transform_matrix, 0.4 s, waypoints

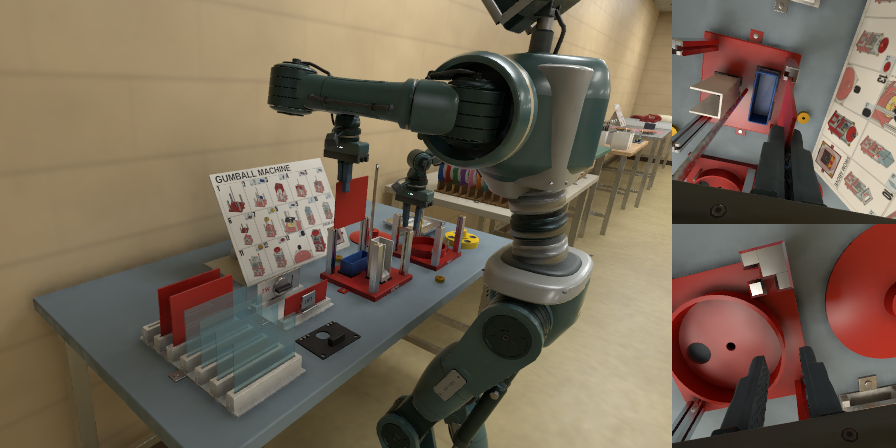R 396 -280 806, 1 0 -100, 100 0 1, 28. L 435 33 972, -1 -1 -100, 100 -1 -1, 3. Base. Camera -232 909 1255, 58 -74 -33, -77 -63 6
right matrix: 0.003 1.000 0.009 0.396 1.000 -0.003 -0.002 -0.280 -0.002 0.009 -1.000 0.806; gripper: 0.028
left matrix: 0.006 1.000 -0.008 0.435 1.000 -0.006 -0.014 0.033 -0.015 -0.008 -1.000 0.972; gripper: 0.003
base: 0.000 0.000 0.000

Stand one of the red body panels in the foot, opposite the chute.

left matrix: 0.007 1.000 -0.009 0.436 1.000 -0.007 -0.015 0.033 -0.015 -0.009 -1.000 0.906; gripper: 0.000
